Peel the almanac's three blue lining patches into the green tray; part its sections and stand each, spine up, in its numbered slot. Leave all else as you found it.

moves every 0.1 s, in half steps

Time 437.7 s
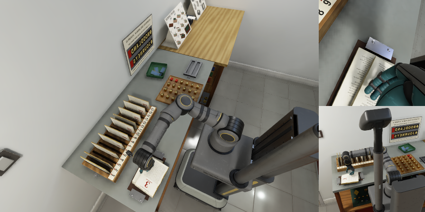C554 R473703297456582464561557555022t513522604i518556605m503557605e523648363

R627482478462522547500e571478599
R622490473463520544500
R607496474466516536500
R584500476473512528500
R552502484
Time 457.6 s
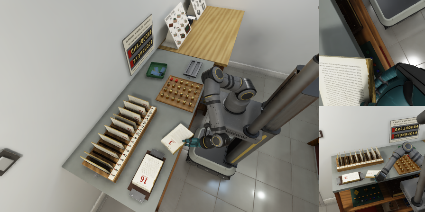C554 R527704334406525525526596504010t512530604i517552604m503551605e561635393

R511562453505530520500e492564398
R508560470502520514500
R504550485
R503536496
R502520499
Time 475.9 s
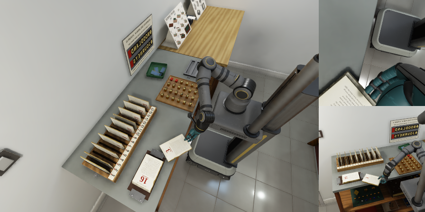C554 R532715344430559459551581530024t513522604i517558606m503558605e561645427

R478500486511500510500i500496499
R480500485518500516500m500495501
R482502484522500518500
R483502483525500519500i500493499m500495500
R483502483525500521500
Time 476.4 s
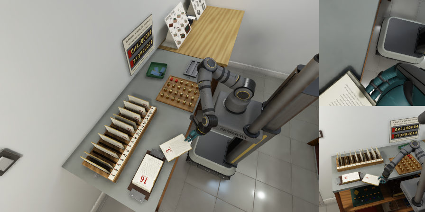C554 R532715343427559466545580540024t513522604i517559606m503557605e560642419

R483502483525500521500i500492499
R483502483525500521500i500492498m500496501
R483504483528500522500i500491498
R483504482531500523500
R484504481532500525500i500492498e491506420
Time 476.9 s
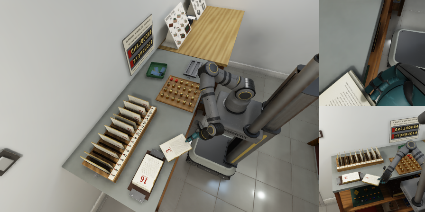C554 R533715342420556477536575556022t513522604i517558605m504555604e558639407

R483504482529500524500m500498502
R483504483523500520500m500499503
hold
Ri500492498m500501503
Ri500493499m499503502
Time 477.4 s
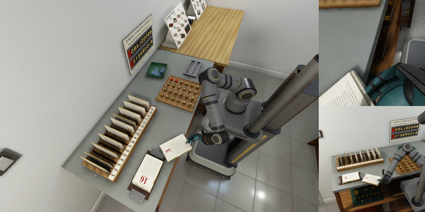C554 R534715341415550485529569567020t513522604i518556605m504553605e558640397

hold
Rm499505502
R479506492496500502500m499505502
R481508498485500496500m499506502
R486508504473500489500i500493499m499507502
R492508511464498484500m499508502
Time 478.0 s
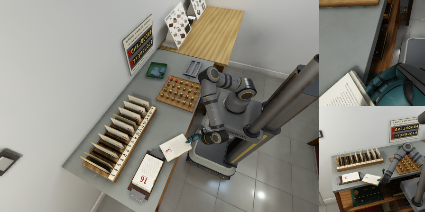C554 R533715341416551484531571563019t513522604i518555605m504552605e558639400

R498506514463498482500i499494500m499509503
R504504518461498478500i499496500m499510503
R510500522459498478500i499498500m500511503
R514492524459500478500
R516482524465500481500i500502500m500500499
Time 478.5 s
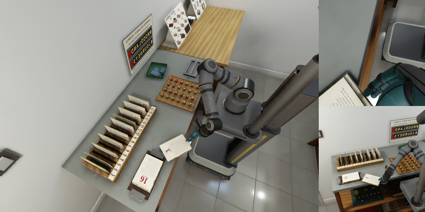C554 R535716344424557468542580543022t513522604i517551605m503562607e560640418

R513482518476500487500i500505500m500495498
hold
hold
hold
hold
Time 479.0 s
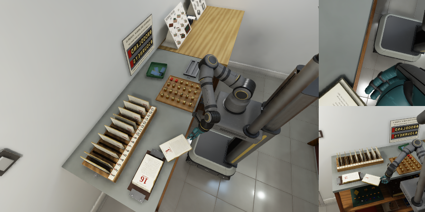C554 R537714346427557462547582534022t513522604i517556605m503557605e563640426

R507486506
R510474511499502498500
R489470519501508488500e507506519
R461478525503516479500
R436488523506522471500
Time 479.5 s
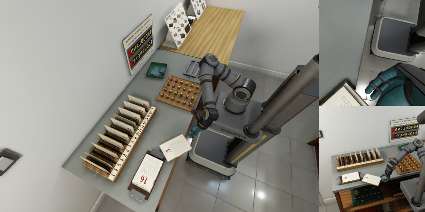C554 R534710349429563467554578532022t513522604i517556605m503557605e564641428

R428494516505524469500
R427496510505524469500
R426496508506524471500
R426498506506522471500
R426500502506522471500
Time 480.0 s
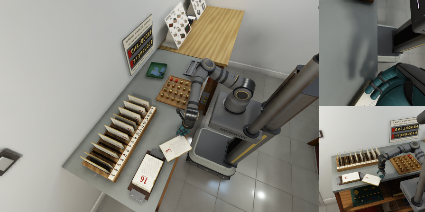C554 R520710351440578480574563525022t513522604i517556605m503557605e559645423

R425502500506522471500
R427504499506524471500
R429508496506524471500
R436512495505522473500
R453516493503516479500
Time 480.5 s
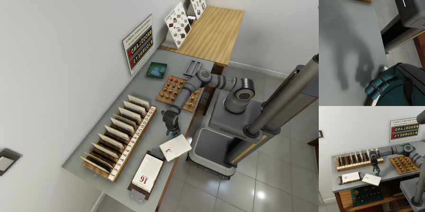C554 R506712350456589492588545515022t513522604i517556605m503557605e554652409

R472514491503512488500
R491510486
R506504480
R510500475
R513498476500500500500
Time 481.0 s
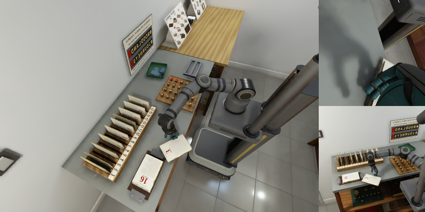C554 R505714347459591495590541512022t513522604i517556605m503557605e552655402

R510498484
hold
hold
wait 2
R504500494
R507500488
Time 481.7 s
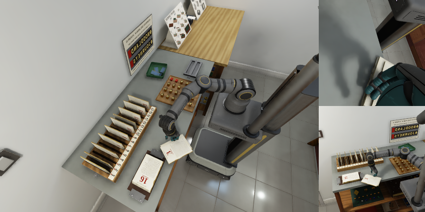C554 R506714345460591495591541512022t513522604i517556605m503557605e552655401

R515500475
R519496469
R520488471500502504500
R520478473501506511500
R535468461501518526500e507468506
